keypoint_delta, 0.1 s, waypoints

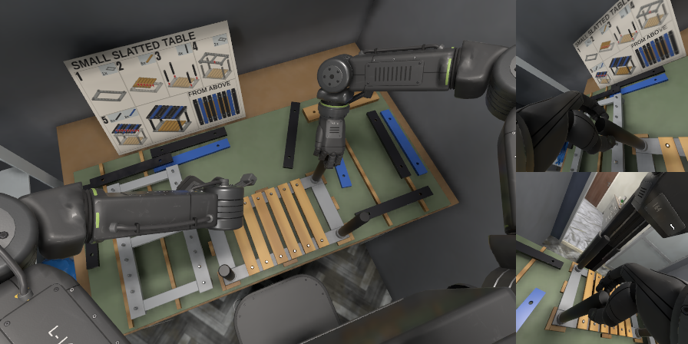R 183 646 314, 0 100 0, 0 0 -100, 27, tips 12 19 105, 20 59 105, 5 58 105, -8 34 55, -18 33 49. L -118 646 204, 0 100 0, 79 0 -61, 26, tips 12 -20 105, 20 -58 106, 5 -59 106, -8 -34 55, -18 -33 50. Base. Camera 847, 2 92 38, 100 -2 0

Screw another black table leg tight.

R500500500501500495500500504t500502500i500499500m500497500r500500500l500500500 L500500500495499504506499496t500496500i500505500m500504500l500500499 B500500500
